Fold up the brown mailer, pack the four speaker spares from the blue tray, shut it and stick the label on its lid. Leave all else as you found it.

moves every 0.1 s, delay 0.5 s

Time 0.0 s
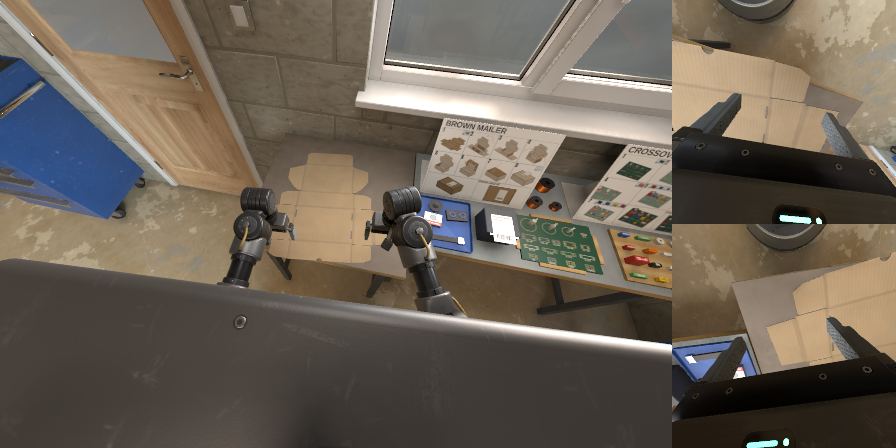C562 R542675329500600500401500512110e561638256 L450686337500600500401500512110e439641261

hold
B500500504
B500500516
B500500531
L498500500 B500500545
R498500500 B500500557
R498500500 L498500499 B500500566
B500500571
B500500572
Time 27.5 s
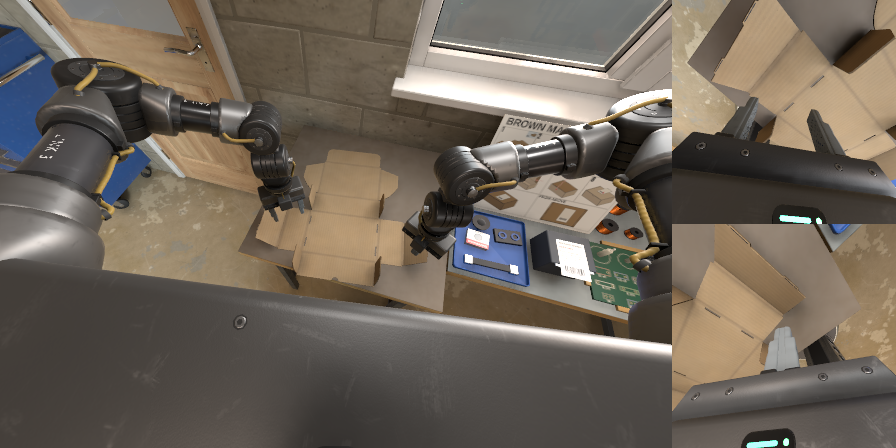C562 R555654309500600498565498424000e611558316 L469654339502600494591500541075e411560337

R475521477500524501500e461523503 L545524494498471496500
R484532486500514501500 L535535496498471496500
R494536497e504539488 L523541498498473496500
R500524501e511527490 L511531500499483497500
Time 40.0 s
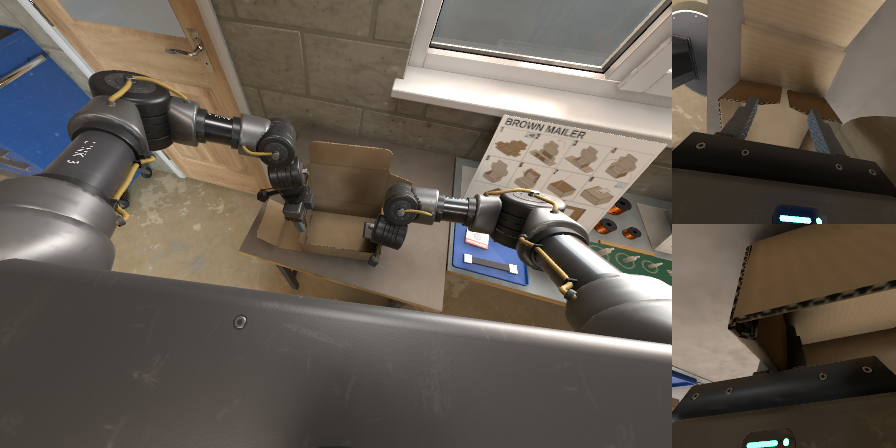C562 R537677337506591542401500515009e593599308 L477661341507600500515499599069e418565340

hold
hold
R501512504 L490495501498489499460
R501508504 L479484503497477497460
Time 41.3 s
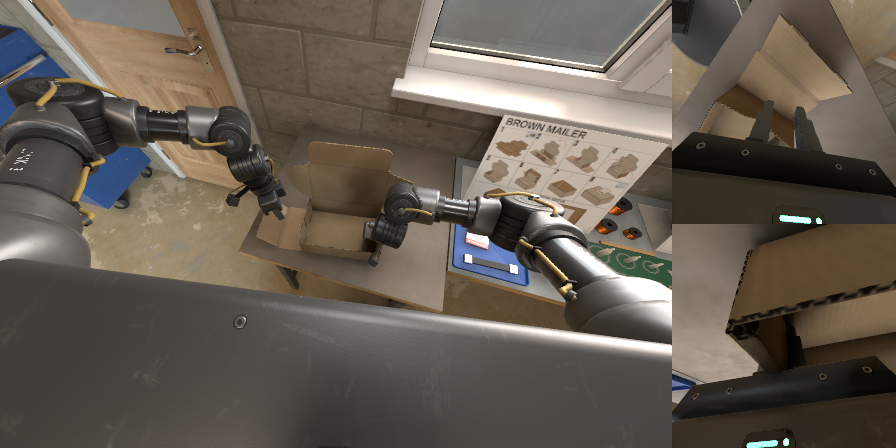C562 R537678336506592539401500515009e594601306 L457656343513599499464506593028e396563332

L492535503497475497500
L513524502497484496500
L530508500499495494500
L535498498500500494500
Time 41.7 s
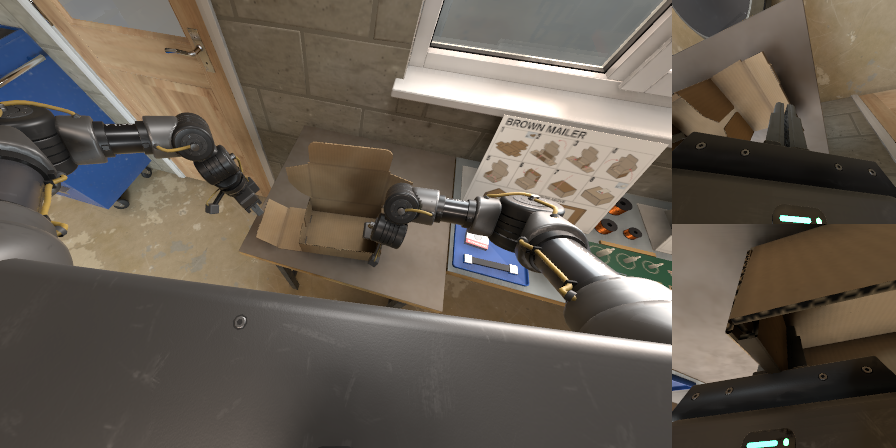C562 R537678336506592539401500515009e594601306 L440660346519598500430513570000e380565321

L534492497499501496500
L528484498500500499500
L523478499500500503510
L522476499501500505500e519486518
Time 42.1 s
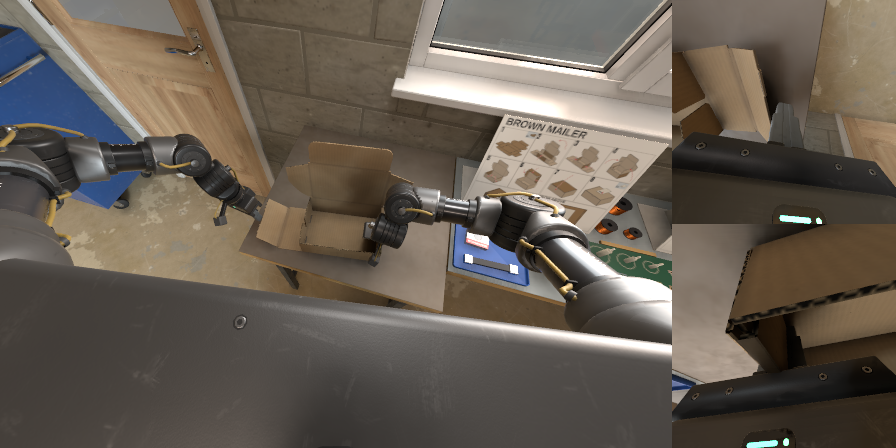C562 R537678336506592539401500515009e594601306 L440671347524597502414521546000e378572317

R501507503 L524477500503500506532
L526481500504500507500
L528486501505500508531
L531492501505499509500
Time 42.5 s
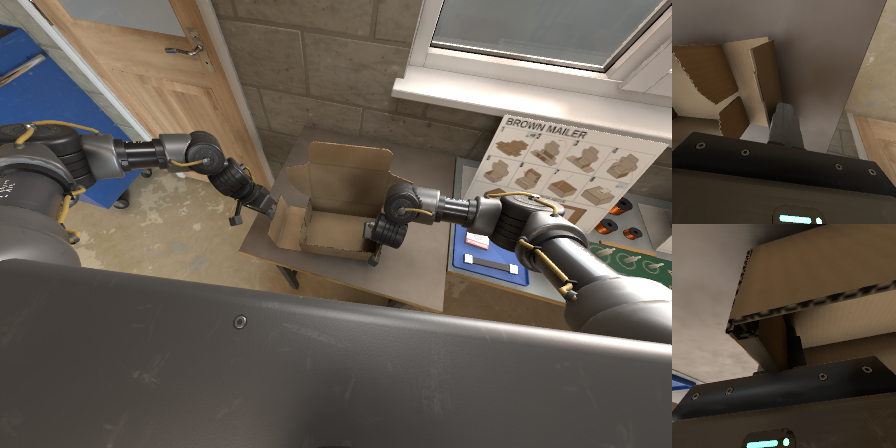C562 R537678336506592539401500515009e594601306 L452665345528596502415524546000e382573320

L533498500506499509522
L534506500507500509500
L531513499507499508500e557502515
L521521498509494503500e539508507
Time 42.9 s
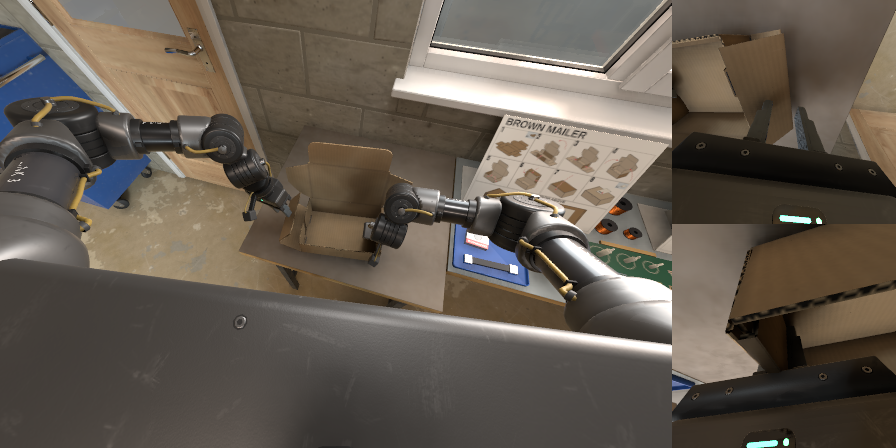C562 R537678336506592539401500514009e594601306 L463656344518598507413513547038e392568328

L508527498510489498500
L497530500510487495500
L491529504510486494462
L491527506510485493500
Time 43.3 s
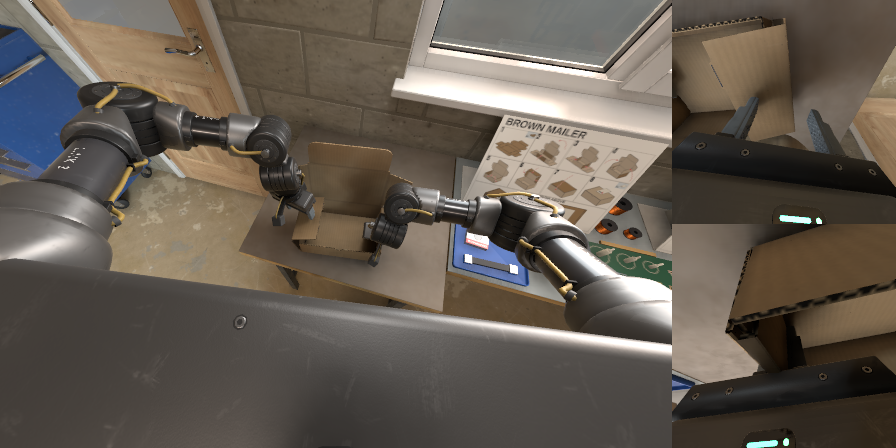C562 R537678336506592539401500515009e594601306 L477656344506598517411497546068e413568337

L494525505508486493460
L497516503505491496460e490520490
L497507503502497499460
L496503503500500501471
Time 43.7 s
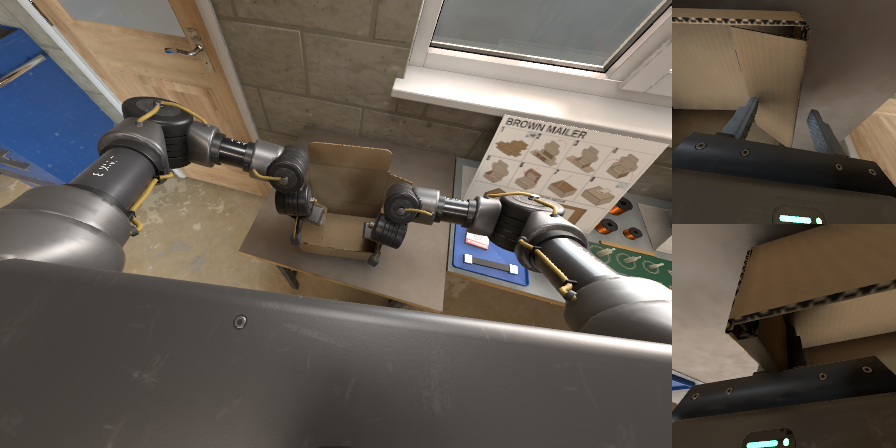C562 R537678336506592539401500515009e593601306 L480667343505595532405495531068e423575338

L495502503500500501500
L499501501
hold
L500505501
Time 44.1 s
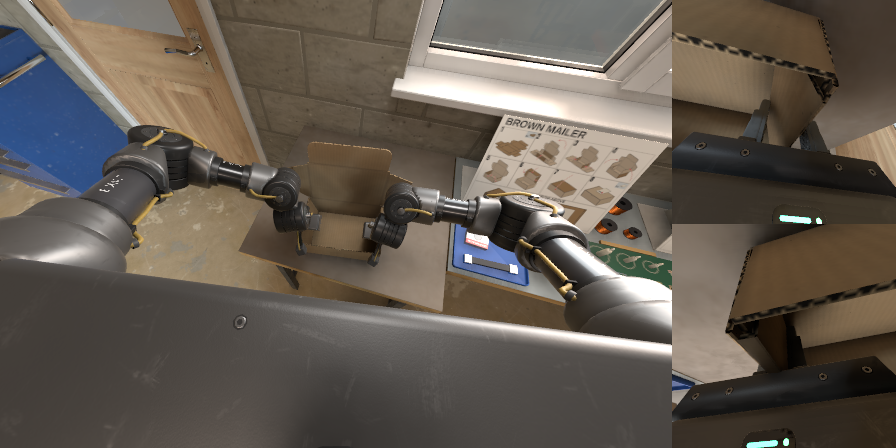C562 R537678336506592539401500514009e593601306 L478674344507591542401501514030e418585333

L500508501500500501497
L500512501
L502514501499500500500
L502515501
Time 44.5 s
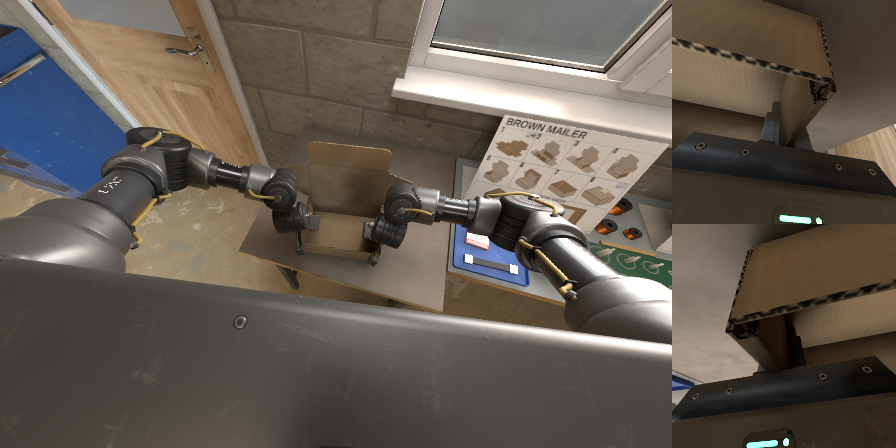C562 R537678336506592539401500515009e594601306 L478675345507591542401501514011e417586332

L502516501
L502518501
R504507502 L502519501
L502518501
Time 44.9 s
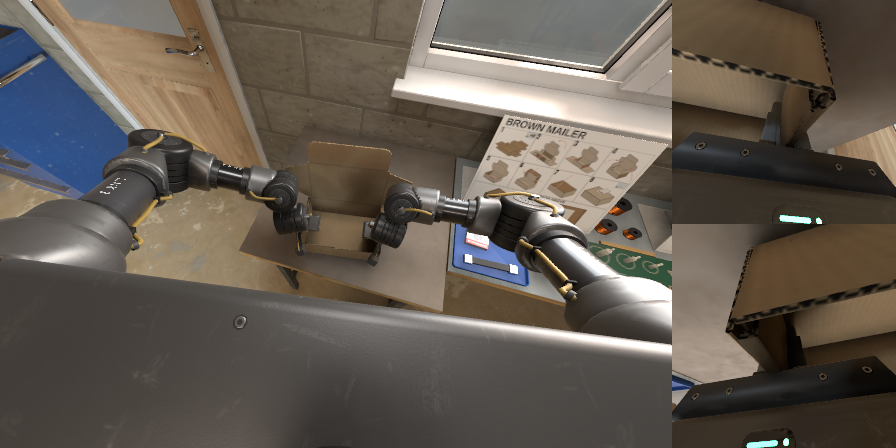C562 R537678336506592539401500515009e594601306 L478676345506590543401500514009e417587332

L502517502
L502517502
hold
hold
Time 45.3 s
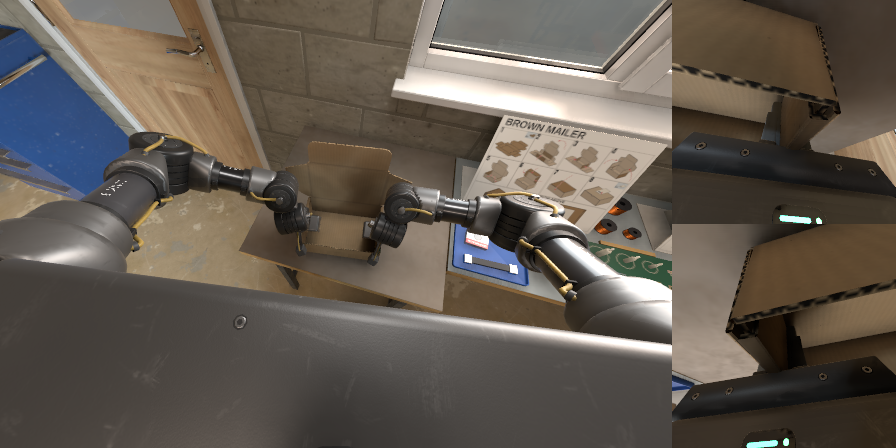C562 R537678337506592539401500515009e594601307 L478678345506591541401500514010e417588332

R502504502 L501508502
R501501502503500499521 L500501501502500499520e499499500
L500500501
R501501502
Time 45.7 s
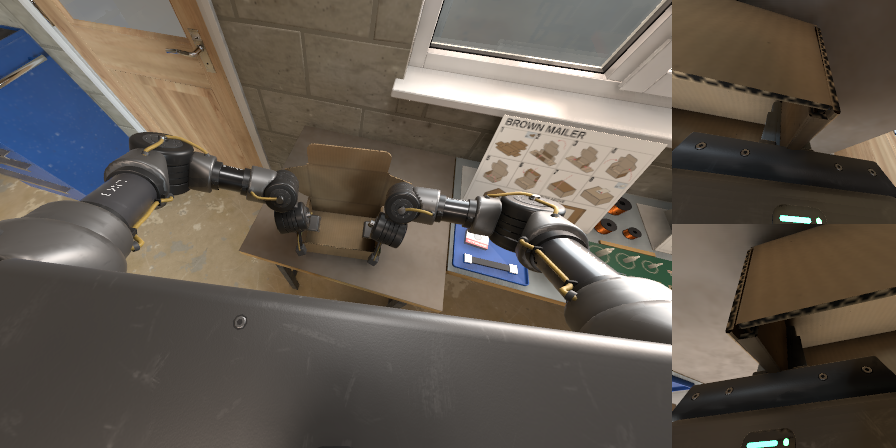C562 R537678337505592540401500515010e594601307 L477678345505591540401500514009e417588332

hold
hold
hold
R500499500500498499500 L500499499500502501500
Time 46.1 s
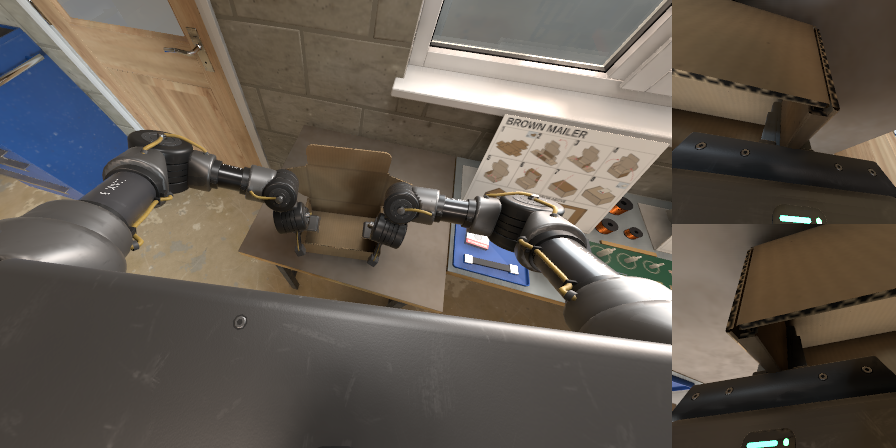C562 R536677335506592540401500515010e593601305 L477677344506592539401500514013e417587331

R499480496494489497500e496473519 L500480495495510504500
R499458492488479494500e495443536 L500459492490519508500
R502451488486472493500e501430535 L497452490489526509500
R507458485487469495506e510434523 L495455489490529507510e494456511
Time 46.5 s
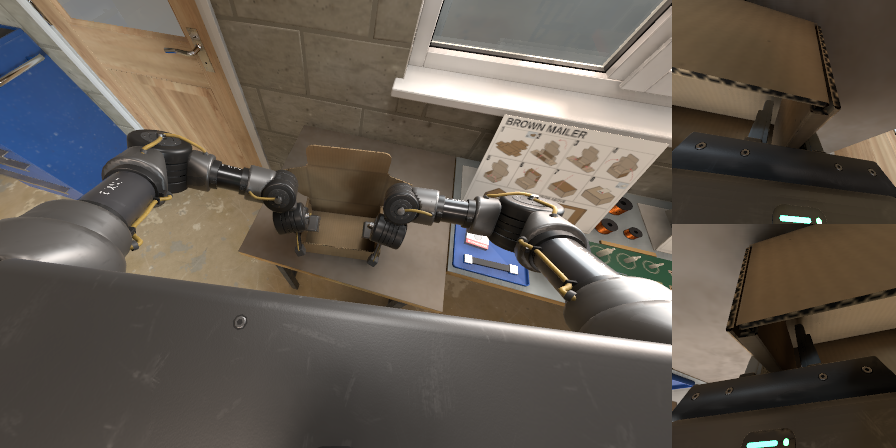C562 R536677336506591541401500515030e593601306 L477677344506591541401500514029e417587331

R515470486489467497500e523450509 L494459493493531505500e484459506
R523484488492466498500e534472496 L492464499495533502500e475465499
R528494489494466498500 L492468504497533500500
R531499490495465499500 L491469507498533498500
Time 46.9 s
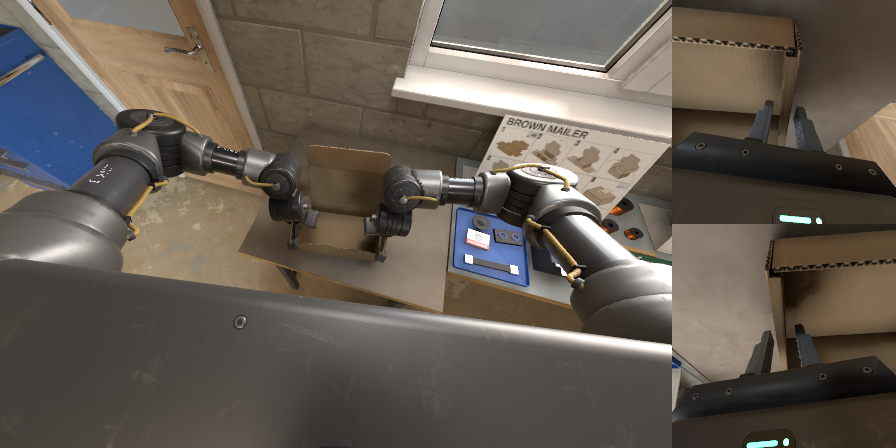C562 R536665333503595532400505493030e592589313 L477665341506595531406495533029e418579334

R532500491495466499500 L491469507498533498500
R532500490495466499500 L491469507498533498500
R534501490496467499500 L491470508499533498500
R538502490496471499500e530491480 L491471509499532498500
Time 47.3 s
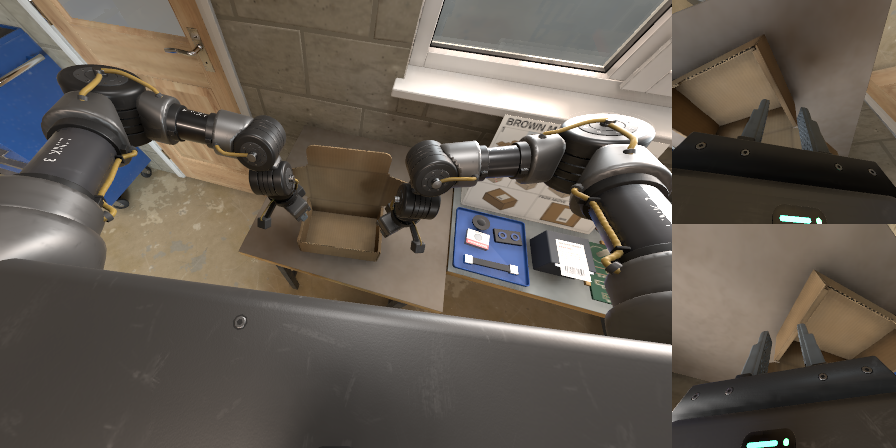C562 R543654328496598518416506446036e601568318 L474648340512598518432495573039e411562337

R544504489497482498500e529492478 L492476515499528497500
R550506489498493497500e532495473 L494482525499523497500
R554507488499499497500e534496468 L498491538499513495500
R557507488499501497500 L501498545499504494500
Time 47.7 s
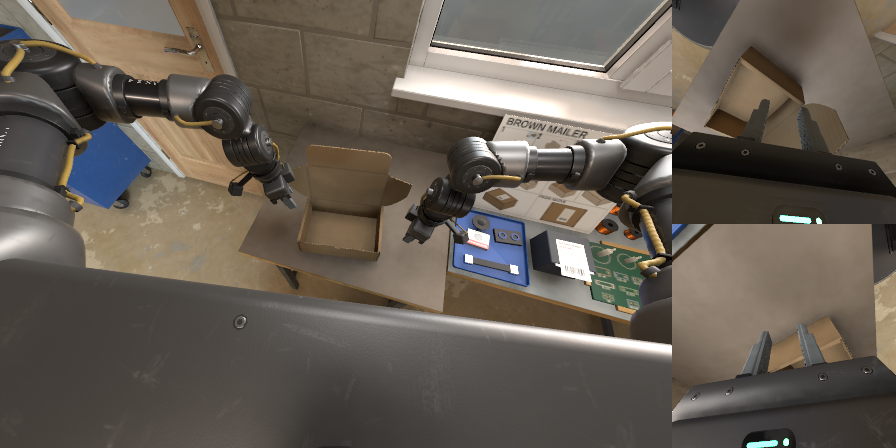C562 R557654324490599508454502411036e618565310 L470635343521598507475499597039e399552334

R556507488499500496500 L501501530
R556507488499500496500
R555509488500500496500
R554512488500500497500
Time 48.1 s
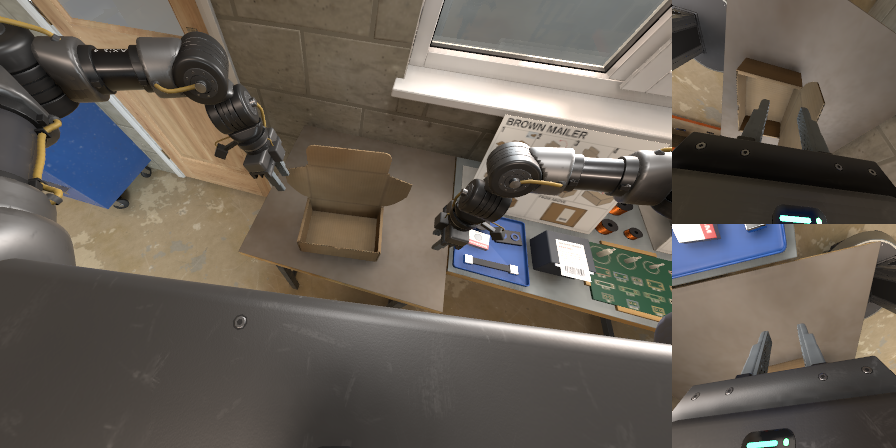C562 R577656319493600502475500403036e632562300 L467625352526596497513500599039e394545331

R551520490e515501472
R546525492
R527517496
R510506499
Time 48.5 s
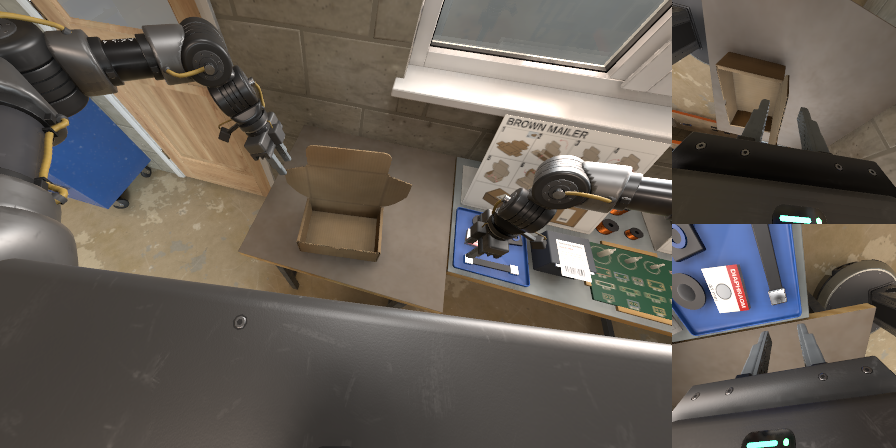C562 R602659314498600500475500403036e645561284 L467625362531595495514500599039e396545332

hold
hold
hold
hold
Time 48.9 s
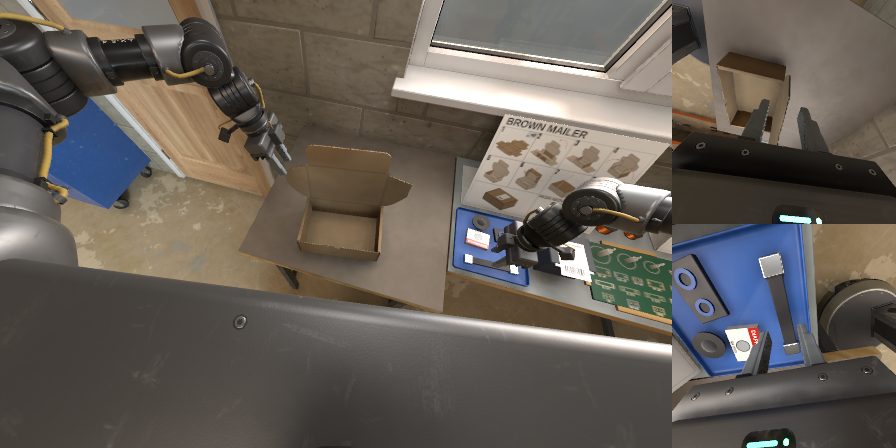C562 R622668310499600500475500403036e652561272 L467625362530595496514500599039e395545332

R499500499 L501500500
hold
R499500499 L500500500
hold
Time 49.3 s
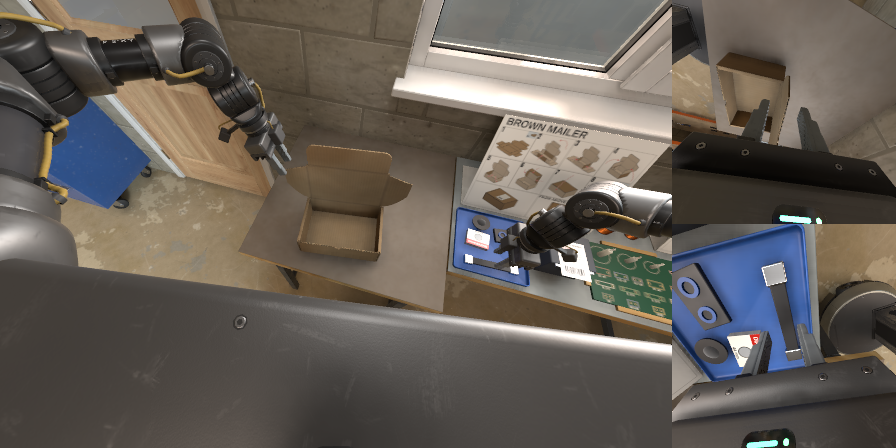C562 R623668310500600501475500403036e653562271 L467625362531595496514500599039e396545332

hold
hold
R499513500
R499525500
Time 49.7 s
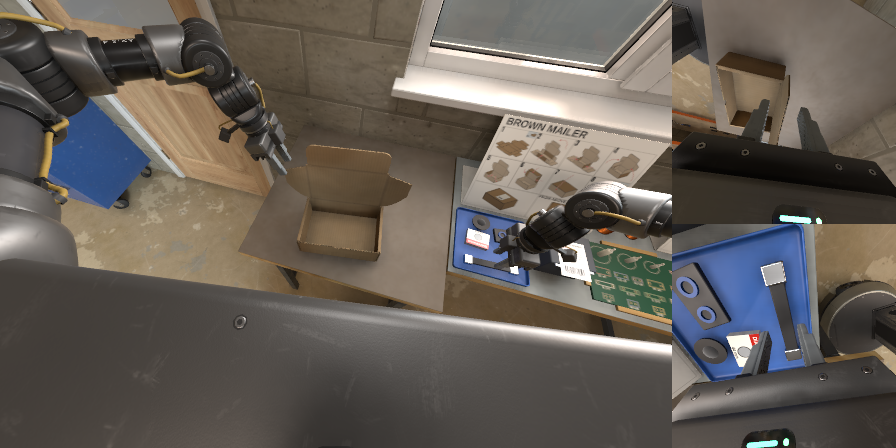C562 R623668310500600501475500403036e653562271 L467625362530595496514500599039e396545332

R499526500
R500518500500499500500
R499509500
R499502500
hold
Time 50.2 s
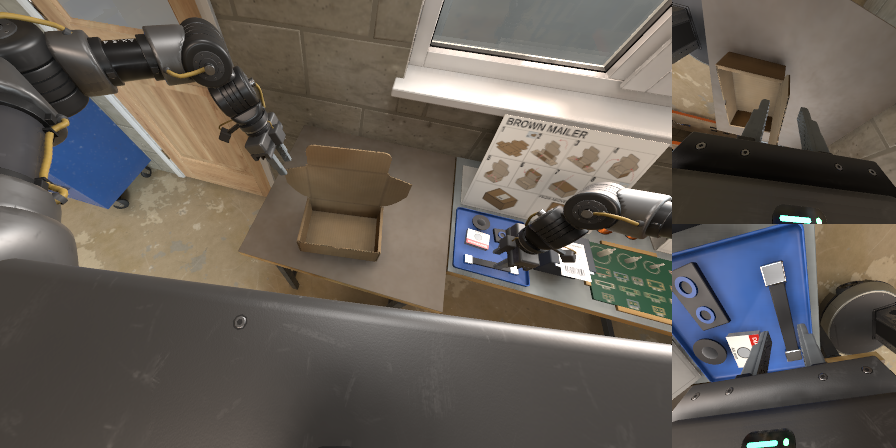C562 R623670310500600501475500403036e652563271 L467625362530595496514500599039e396545333

R500500499500500500464
hold
hold
hold
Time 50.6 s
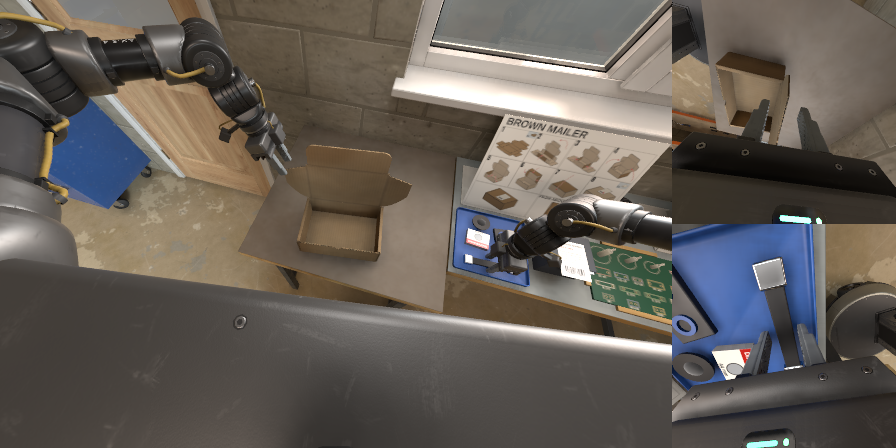C562 R622679310500600500476500403036e650568273 L467625362530595496514500599039e396545332

R500498500
R500489500
R500478500
R500473500
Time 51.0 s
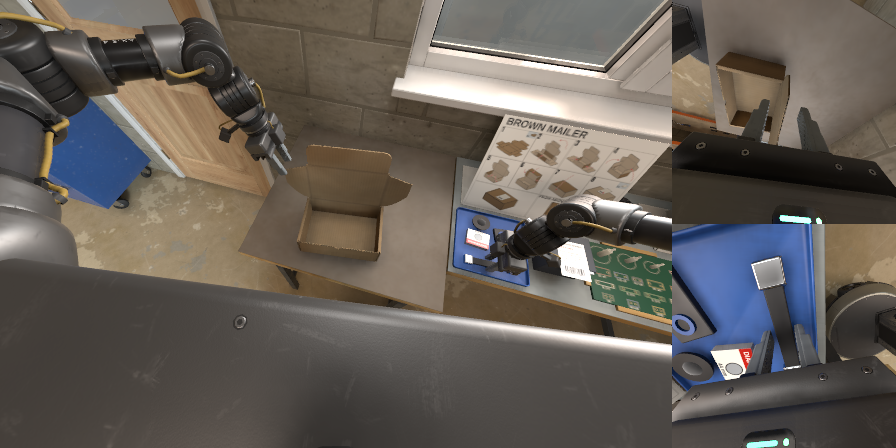C562 R622679310500600500476500403023e650568273 L467625362530595496514500599039e396545333

R500475500
R500485500
Re500494502
hold
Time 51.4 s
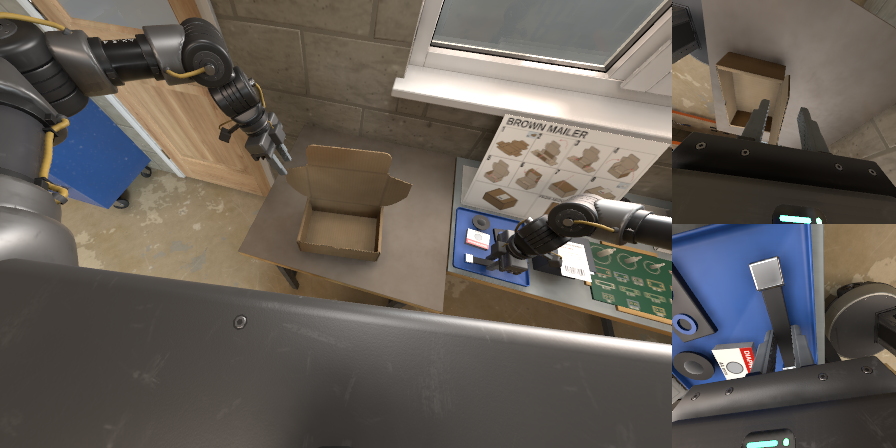C562 R622677310500600500476500403021e651567272 L467625362530595496514500599039e396545332

hold
R484482504
R466467507
R454471509500499499500
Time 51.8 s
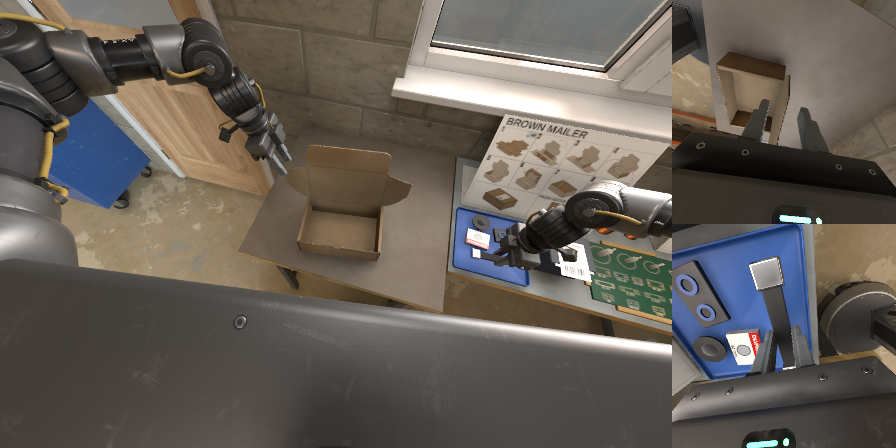C562 R622667310500600500476500403021e653562270 L467625362530595496514500599039e396545333

R447484511499498499500
R443492513499497500500e471502545
R442496512500497501500e466503545
R443497511500497500500e462505544
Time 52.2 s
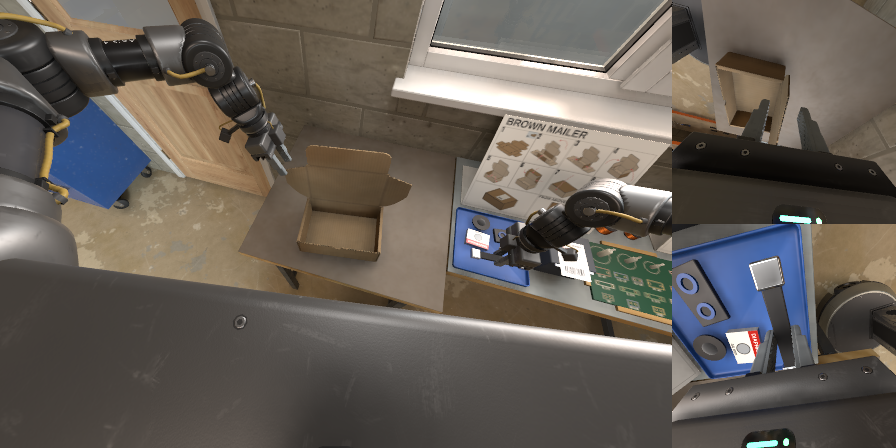C562 R620665310499600500476500403021e652560272 L467625362530595496514500599039e396545332

R442497511500496500500e458504543
R441496511500496500500e453500542
R441496511500497501500e448493540
R442497508500498501500e448497534
